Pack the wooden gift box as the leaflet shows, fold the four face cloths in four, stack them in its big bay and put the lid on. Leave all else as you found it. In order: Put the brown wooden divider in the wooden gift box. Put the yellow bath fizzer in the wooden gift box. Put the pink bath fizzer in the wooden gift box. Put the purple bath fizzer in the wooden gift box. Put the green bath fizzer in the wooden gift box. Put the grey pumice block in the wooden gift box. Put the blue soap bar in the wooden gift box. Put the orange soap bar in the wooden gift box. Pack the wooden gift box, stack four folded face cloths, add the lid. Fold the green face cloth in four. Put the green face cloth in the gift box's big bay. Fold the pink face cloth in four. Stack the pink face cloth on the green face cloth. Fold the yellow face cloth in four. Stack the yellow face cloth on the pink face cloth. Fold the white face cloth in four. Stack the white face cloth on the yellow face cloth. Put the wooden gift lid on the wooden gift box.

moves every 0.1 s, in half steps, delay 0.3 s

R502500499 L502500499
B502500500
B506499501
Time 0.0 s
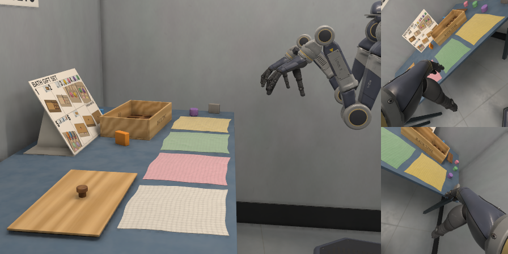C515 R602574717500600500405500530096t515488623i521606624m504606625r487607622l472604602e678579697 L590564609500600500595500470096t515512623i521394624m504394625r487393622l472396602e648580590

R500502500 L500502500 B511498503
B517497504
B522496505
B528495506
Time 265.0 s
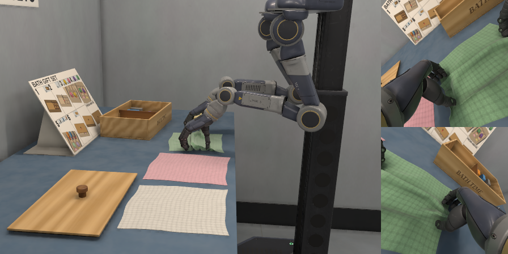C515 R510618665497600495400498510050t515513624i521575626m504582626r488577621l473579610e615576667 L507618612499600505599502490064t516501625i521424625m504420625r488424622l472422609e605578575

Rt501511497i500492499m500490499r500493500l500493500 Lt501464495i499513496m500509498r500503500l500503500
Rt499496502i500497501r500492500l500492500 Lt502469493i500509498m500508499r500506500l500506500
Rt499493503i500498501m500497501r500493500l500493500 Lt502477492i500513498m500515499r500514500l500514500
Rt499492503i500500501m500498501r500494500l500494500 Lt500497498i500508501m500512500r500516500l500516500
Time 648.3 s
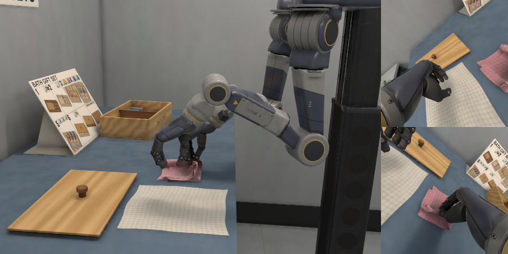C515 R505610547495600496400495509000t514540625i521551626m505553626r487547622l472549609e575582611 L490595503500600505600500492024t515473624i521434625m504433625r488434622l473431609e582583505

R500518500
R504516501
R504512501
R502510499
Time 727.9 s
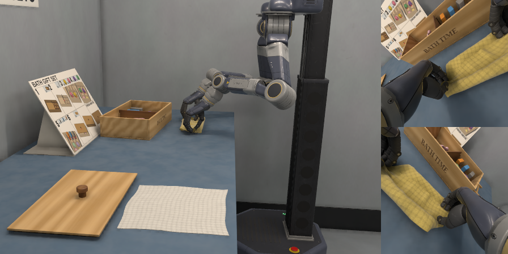C515 R503617723498600496402497480022t515525625i521564626m504562626r488564621l472567610e598583766 L507618673500600503600500498000t516455619i520441623m504442623r487440621l472438609e585567611

R494506500i500494500m500494500r500495500l501494500
R494506499i500494500m500494500r500495500l501494500 Lt502480490i499517494m500506498r500502500l500502500
R494506499i500494499m500494499r500495500l500494499 Lt502479489i498518493m500507498r500503500l500502500
Ri500494499m500495499r500495500l500494499 Lt502478489l500502500
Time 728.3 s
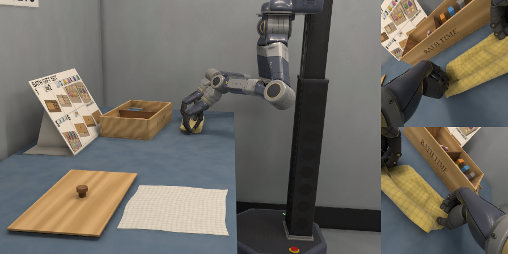C515 R502617723498600496402497480019t515522625i521557626m504554626r488558622l472560610e596583766 L506618673500600503600500498000t517455620i522441625m505444623r487444621l472442609e585567612

R498506500i500495499r500495500l500494500 Li498519493l500502500
Ri500496499r500495500 Lm500507497r500501500l500502500
Rt501518497i499496499m501497499r500496500 Lt503477488i500520492r500501500l500502500
Rt502532492i499491496m501494497 Lt503476488i500520492m500508497r500502500l500502500
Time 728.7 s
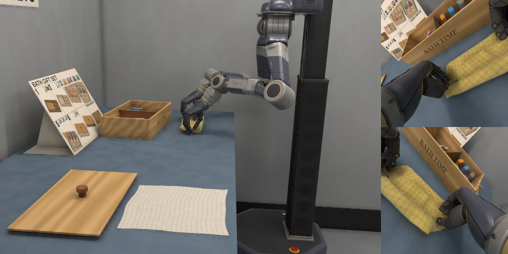C515 R501617723498600496402497480013t515520625i521549625m503547625r488551622l472551609e595583766 L506618673500600503600500498000t517455621i520441625m504445624r487447621l472444609e584567612

Rt504541484i498485492m501491495 Li500521491
Rt504534485i498483492 Lt502476487l500501500
Lt502476487m501506497r500501500l500501500
Lt502478488i493516493m501507497r500502500l500502500
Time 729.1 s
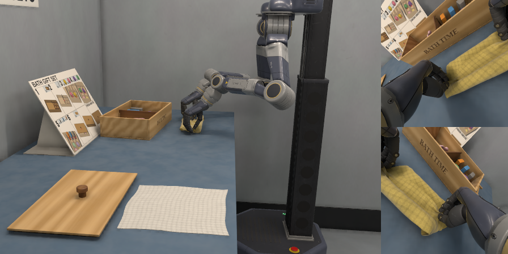C515 R500618722498600496402497480000t516532624i521547625m504545624r488547622l472549610e595583766 L506618673500600503600500498000t517455621i520441626m504447623r487448622l472446609e584567612

Rt504534484i497482490 Lt502480489
hold
Lt502480489
Li493516493
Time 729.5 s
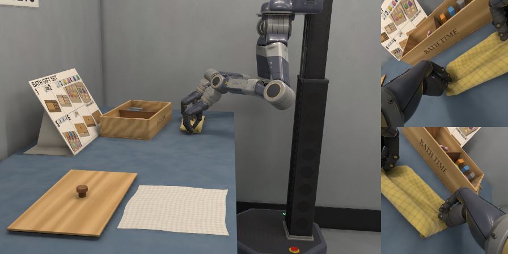C515 R500618722497600496402497480000t515533624i521547625m507546625r488547622l472549610e595583766 L506618673500600503600500498000t517450620i528447624m503447624r487450622l472448609e584567612

Rt504533485
R500500500 L500500500t503480488m501509496r500501500
R501496502500502500500 L500496498i495519491l500501500
R501490502500504500500 L499490498m502509496
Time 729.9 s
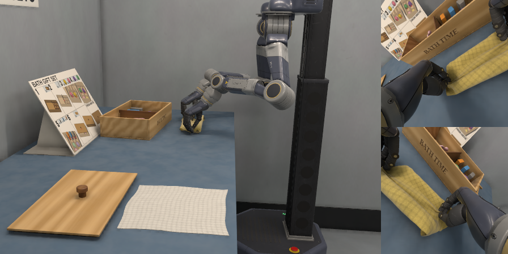C515 R500618722497600496402497480000t516534623i522548625m507546625r488547622l472549610e595583766 L506618673500600503600500498000t516449620i525446625m503447624r487451621l472449609e584567612

R503484503500504498500 L499484498
R503478503500506498500i497480490 L500478498
R505476503500506498500 L499476498i495518492
R505478503501506496500 L499478498502502500500
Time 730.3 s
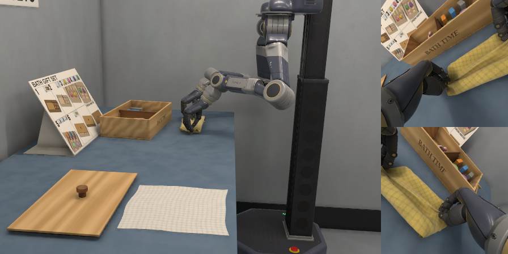C515 R501616723498600496402497482000t516535624i522549625m507546625r488547622l472549610e595583766 L505616673500600503600500498000t516449620i525446625m503447625r487452621l472450609e584567612

R503482505 L500484498
R501488504500502498500 L499488496500500500500i498520491
R501496504500502500500
hold
